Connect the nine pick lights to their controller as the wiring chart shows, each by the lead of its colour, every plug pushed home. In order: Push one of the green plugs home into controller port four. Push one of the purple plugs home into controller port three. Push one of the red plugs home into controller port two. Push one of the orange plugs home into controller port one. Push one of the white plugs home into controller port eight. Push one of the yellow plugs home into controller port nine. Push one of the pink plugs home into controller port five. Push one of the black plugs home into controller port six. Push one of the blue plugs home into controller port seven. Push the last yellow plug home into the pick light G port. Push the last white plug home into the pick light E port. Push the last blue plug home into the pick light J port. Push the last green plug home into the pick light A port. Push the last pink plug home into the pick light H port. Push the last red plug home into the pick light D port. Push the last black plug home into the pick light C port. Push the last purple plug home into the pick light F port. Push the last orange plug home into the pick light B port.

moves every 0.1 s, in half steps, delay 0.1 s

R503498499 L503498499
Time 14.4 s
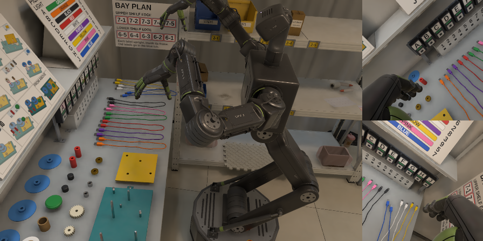C537 R498625605500600500401500514096t515488623i521606624m504606625r487607622l472604602e573620638 L483649484500600501599500488096t515512623i521394624m504394625r487393622l472396602e525630411

Rm500498500
Ri498500500m500481499r500489501l500498501
Ri496500500m500456485r500458494l502476507
Ri495500500m502446462r502437467l506446496
Rm502461457r503452448l507440467
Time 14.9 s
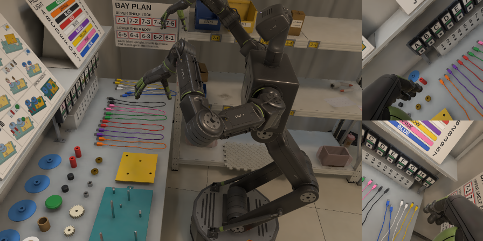C537 R498625605500600500401500514091t515488623i519605624m504582622r487588622l472596606e573621638 L483649484500600501599500488096t515512623i521394624m504394625r487393622l472396602e525630411

Ri498500500m502484471l505464455
Rl501491467
Rm500499494l500501486
Rm500500495r500500498l500501496
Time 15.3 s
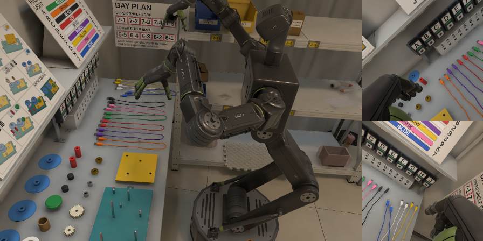C537 R498625605500600500401500514071t515488623i515605624m506543579r490540571l479538565e573621638 L483649484500600501599500488096t515512623i521394624m504394625r487393622l472396602e525630411

R503492499r500500496l500501497 L503492499
R503478499e498482499 L503480499e500482500
R503462497e498464499 L501464498e500466500
R501450496e498454499 L501450498e500456500
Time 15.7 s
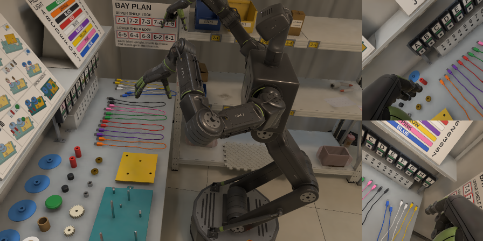C537 R498623605500600500401500514072t515488623i515606624m506543574r490540567l478539560e572619638 L483647484501600500599500488096t515512623i521394624m504394625r487393622l472396602e525628411

R501446498e497452497 L503446499e499454502
R503454499e498458499 L503452499e499458502
R503460499e500462500 L503460499e500462500
R503464499e500464500 L503466499e501466498
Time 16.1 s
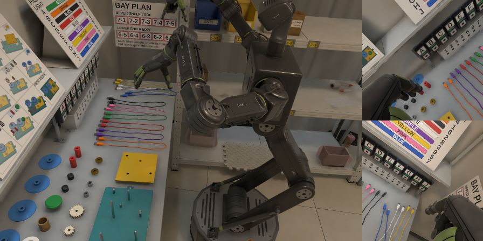C537 R498612604500600500401500514072t515488623i515606624m506543574r490540567l478539560e572609638 L483636484500600501599500488096t515512623i521394624m504394625r487393622l472396602e525618411

R503476499e503472503 L503476497e501472496
hold
hold
hold
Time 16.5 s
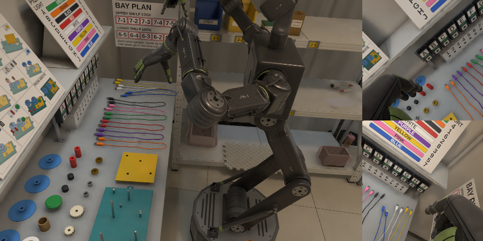C537 R498608605500600500401500514072t515488623i515606624m506543574r490540567l478539560e573603638 L483631484500600501599500488096t515512623i521394624m504394625r487393622l472396602e525612410

hold
hold
B500500502
B500499507
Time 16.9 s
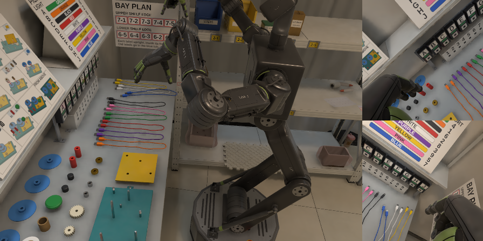C537 R498608605500600500401500514072t515488623i515606624m506543574r490540567l478539560e573603638 L483632484500600501599500488096t515512623i521394624m504394625r487393622l472396602e525612411

L501498498 B501499514
B501498523
B502498531
B502497539
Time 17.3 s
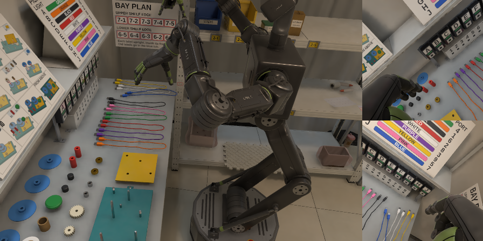C537 R494608601500600500401500510072t515488623i515606624m506543574r490540567l478539560e567603637 L484632479500600500600500492096t515512623i521394624m504394625r487393622l472396602e529612408

B503496546
B503496553
B503496559
B503495564
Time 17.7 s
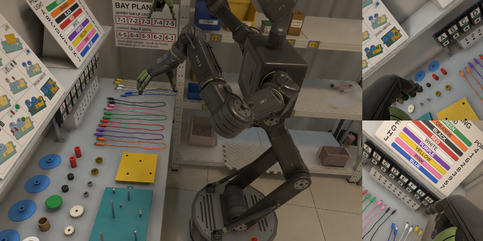C537 R482608586500600500400500496072t515488623i515606624m506543574r490540567l478539560e549603633 L489632465500600501600500506096t515512623i521394624m504394625r487393622l472396602e543612400

B504495569
B504495573
B504494577
B504494579
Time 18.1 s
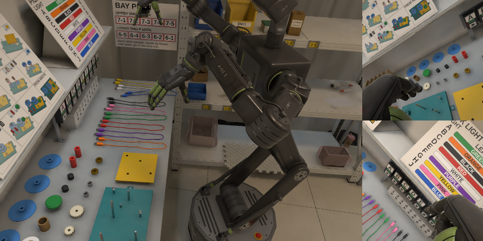C537 R468608562500600500403500475072t515488623i515606624m506543574r490540567l478539560e524603621 L500632444500600501596500526096t515512623i521394624m504394625r487393622l472396602e567612393

B505494580
B505494582
B505494582
B504494580
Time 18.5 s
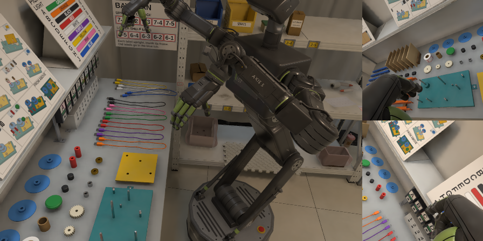C537 R458608530500600500412500452072t515488623i515606624m506543574r490540567l478539560e498603601 L518632424500600501587500549096t515512623i521394624m504394625r487393622l472396602e595612390

B504494579
B504494575
B504494573
B504495569
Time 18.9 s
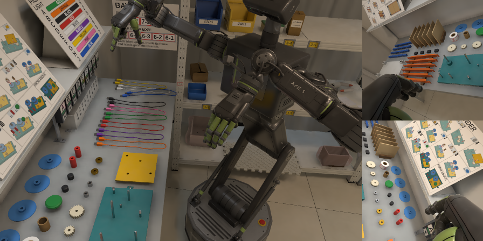C537 R457608497500600500426500433072t515488623i515606624m506543574r490540567l478539560e478603576 L540632408500600501573500569096t515512623i521394624m504394625r487393622l472396602e623612394

B504496563
B503496557
B503496552
B502496545
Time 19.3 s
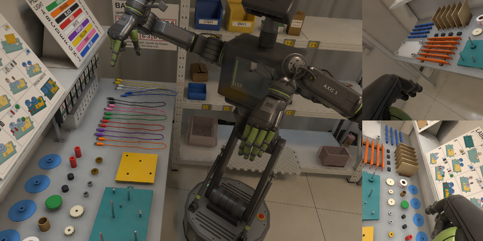C537 R461608470500600500441500419072t515488623i515606624m506543574r490540567l478539560e467603552 L560632400500600501558500582096t515512623i521394624m504394625r487393622l472396602e645612403

B502497538
B501498530
B501498521
B501499514
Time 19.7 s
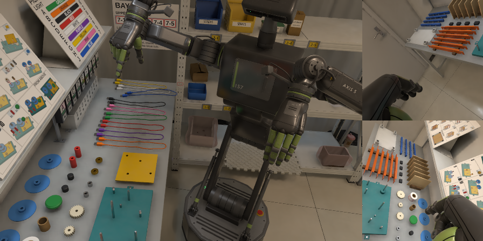C537 R466608455500600500451500413072t515488623i515606624m506543574r490540567l478539560e462603537 L573632397500600501548500588096t515512623i521394624m504394625r487393622l472396602e657612410

B501500506
hold
hold
hold
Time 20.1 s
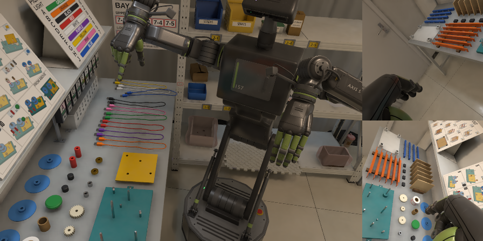C537 R468608452500600500453500412072t515488623i515606624m506543574r490540567l478539560e461603533 L576632396500600501545500589096t515512623i521394624m504394625r487393622l472396602e659612411

R495482513497504501500t500510502i500490502
R488474525497512501500t500512502i500489502
R479496537493522502500t500514501i500486501
R474524545490530503500t500510500i500489500
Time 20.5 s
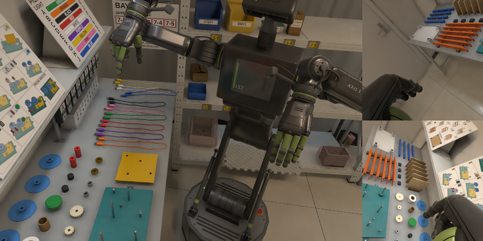C537 R465605455500600498448498415056t515498625i515595626m506543574r490540567l478539560e461603535 L576632396500600501545500589096t515512623i521394624m504394625r487393622l472396602e659612411

R472538549490534503500t500508499i500490499
R472540549489536502500t500509499i500490499
R473538547489536502500t500510500i500488500
R473538547490536503500t500511500i500488500
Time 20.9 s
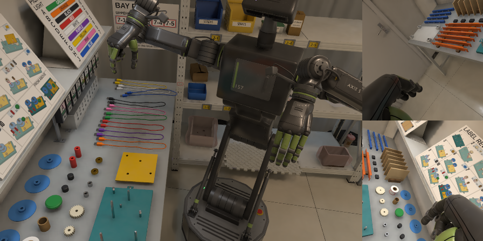C537 R459613466496599490427490432036t515510624i515580625m506543574r490540567l478539560e460610546 L576632397500600500545500589096t515512623i521394624m504394625r487393622l472396602e659612411

R473538547490536503500t500510500i500488500
R473538547490534503500t500509500i500493500
R475540548490534503500t500509500i500496500
R475540548490536503500t500501500i500497500
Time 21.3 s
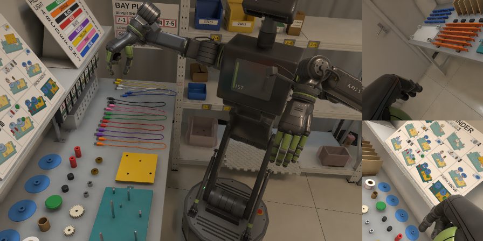C537 R452622476491598484412484455018t515523624i516568625m506543574r490540567l478539560e461617557 L576632397500600501545500589096t515512623i521394624m504394625r487393622l472396602e659612411

R475538546490536503500t501511497i502486496m500500498r500501498l501500498
R477540547490536503500t500503499i500497499m500501500r500500499l501500500
R477542547490534503500t501514497i501489497m500500499r500500498l500500499
R479542548489534502500t499498501i498506502m500500502r500500501l500500501
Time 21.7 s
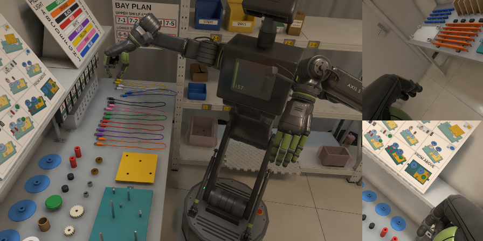C537 R446632486484596479404480482006t516530623i516560624m506544573r490540565l479539559e464623567 L576632397500600501545500589096t515512623i521394624m504394625r487393622l472396602e659612411

R482542547489536502500t500504500i500497500m500499500r500501500l500500499
R482542547490536503500t499494502i499507502m500500501r500500501l500500501
R482542547490534503500
R484544547490534503500
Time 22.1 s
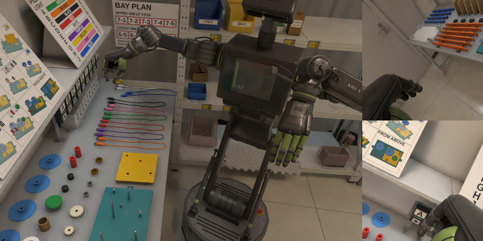C537 R440642496476594477403478510006t515531624i516561625m506543574r490540566l479539559e468627576 L576632397500600500545500589096t515512623i521394624m504394625r487393622l472396602e659612411

R484546547490536503500e518516524
R486546546490536503500
R488548547489536502500
R487550549489536502500
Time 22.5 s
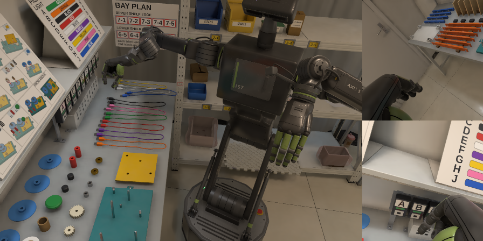C537 R436652506468592477410478538010t515529624i515564625m506543574r490540566l479539560e472630582 L576632397500600501545500589096t515512623i521394624m504394625r487393622l472396602e659613411

R490548548490536503500
R493548546490536503500
R493548546490534503500e512508513
R493550546490536503500
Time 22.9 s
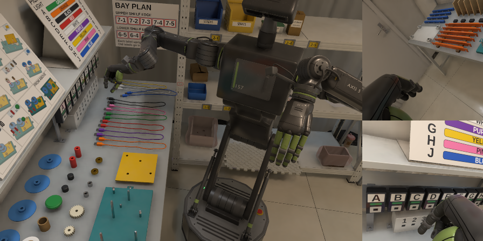C537 R433664517460589479424480562010t515529624i515564625m506543574r490540566l479539560e476631586 L576632397500600501545500589096t515512623i521394624m504394625r487393622l472396602e659613411

R495550545489536502500
R497552546489536502500
R497552546490536503500e500490500
R497552546490536503500
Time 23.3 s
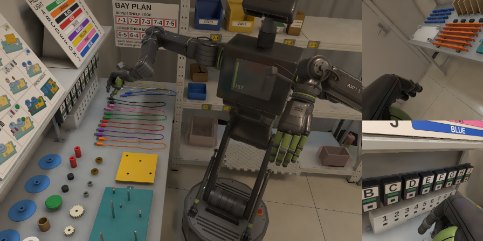C537 R431675527453587483445485582010t515529624i515564625m506543574r490540566l479539560e478632589 L576632397500600500545500589096t515512623i521394624m504394625r487393622l472396602e659612411

R496550543489536502500
R495550545489536502500e495488496
R498550544490534503500e494488493
R498552544490536503500e495498496
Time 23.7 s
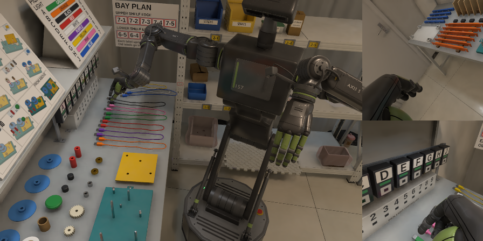C537 R429687537447584490469492595010t515529624i515564625m506543574r490540566l479539560e477629588 L576632397500600500545500589096t515512623i521394624m504394625r487393622l472396602e659612411

R496552543489536502500e493500491
R495554541489534500500e488492487
R495564539493524502500e487492484
R494570536497512501500e489498485
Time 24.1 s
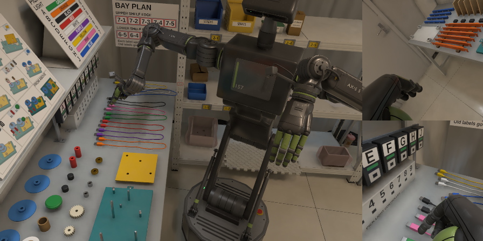C537 R428700547444583497494499600010t515529624i515564625m506543574r490540566l479539560e475628586 L576632397500600500545500589096t515512623i521394624m504394625r487393622l472396602e659612411

R493562529498504499500e487498484
R496546522e485494483
R500524511
hold
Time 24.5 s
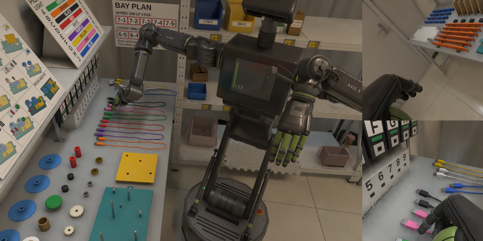C537 R426713553444583498497500600010t515529624i515564625m506543574r490540566l479539560e472628582 L576632397500600500545500589096t515512623i521394624m504394625r487393622l472396602e659612411

hold
hold
hold
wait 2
R504494501
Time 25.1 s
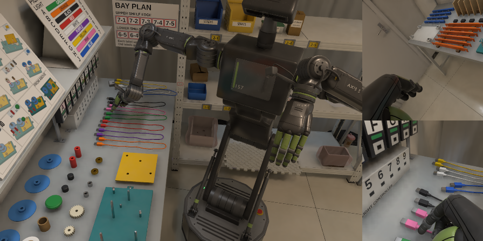C537 R426713553444583498497500600010t515529624i515564625m506543574r490540566l479539560e472627582 L576632397500600500545500589096t515512623i521394624m504394625r487393622l472396602e659613411

hold
hold
hold
R489510500501500503500
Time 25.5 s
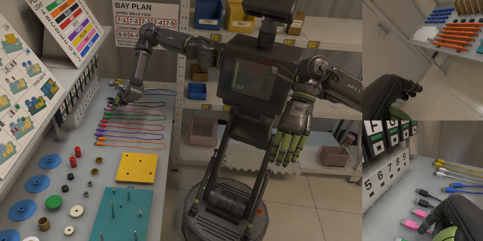C537 R426713553444583498497500600010t515529624i515564625m506543574r490540566l479539560e472627582 L576632397500600500545500589096t515512623i521394624m504394625r487393622l472396602e659613411

R478522500
R481526499501498503500
R489526500
R497524501501500503500
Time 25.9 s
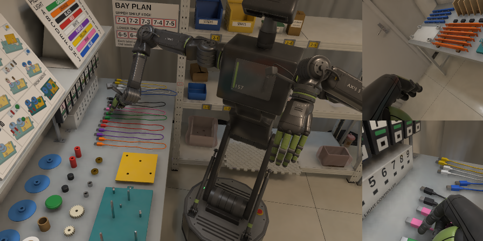C537 R422717553443582498496499600010t515529624i515564625m506543574r490540566l479539560e470628578 L576632397500600500545500589096t515512623i521394624m504394625r487393622l472396602e659612411

R501520503t500506500i500496500
R502510501500500500500
R504506501t499505500i500495500
Rt498506500i500495500
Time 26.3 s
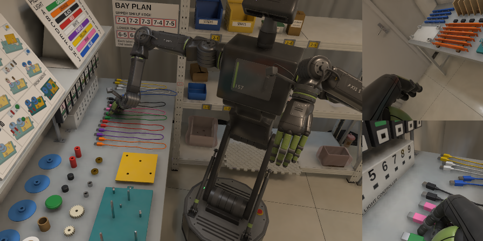C537 R421721552442581499496499600006t517532625i516562625m506543574r490540566l479539560e467629574 L576632396500600501545500589096t515512623i521394624m504394625r487393622l472396602e659612411

Ri501495500
Rt498506498i501495498
Rt499516494i502485494m500500497r500500498l500500498
R501500503t500526489i504477489r500500497l501500497
